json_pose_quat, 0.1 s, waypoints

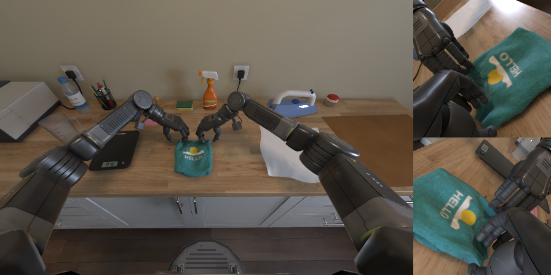R 526 -10 963, 0 3 -100, 0 100 3, 35, tips 15 22 124, 21 72 125, 4 71 125, -13 72 122, -27 74 109. L 526 131 962, -1 -3 -100, 0 100 -3, 35, tips 15 -22 124, 22 -72 125, 4 -72 126, -13 -73 122, -28 -75 109. Base. Head 0 48. Camera 73 1 1481, 67 0 -74, 0 -100 0
{"right": {"position": [0.526, -0.010, 0.963], "rotation": [0.001, 0.000, 1.000, 0.014], "gripper": 0.035, "thumb": [0.015, 0.022, 0.124], "index": [0.021, 0.072, 0.125], "middle": [0.004, 0.071, 0.125], "ring": [-0.013, 0.072, 0.122], "little": [-0.027, 0.074, 0.109]}, "left": {"position": [0.526, 0.131, 0.962], "rotation": [0.003, -0.002, -1.000, 0.015], "gripper": 0.035, "thumb": [0.015, -0.022, 0.124], "index": [0.022, -0.072, 0.125], "middle": [0.004, -0.072, 0.126], "ring": [-0.013, -0.073, 0.122], "little": [-0.028, -0.075, 0.109]}, "base": [0.000, 0.000, 0.000], "head": [-0.001, 0.836]}

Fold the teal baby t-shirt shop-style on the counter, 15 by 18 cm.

{"right": {"position": [0.526, -0.007, 0.954], "rotation": [0.001, 0.000, 1.000, 0.016], "gripper": 0.034, "ring": [-0.013, 0.073, 0.122], "little": [-0.027, 0.075, 0.109]}, "left": {"position": [0.526, 0.128, 0.953], "rotation": [0.003, -0.002, -1.000, 0.016], "gripper": 0.034, "index": [0.021, -0.071, 0.125], "middle": [0.004, -0.071, 0.125], "little": [-0.027, -0.075, 0.109]}, "base": [-0.001, 0.000, 0.000], "head": [-0.004, 0.834]}
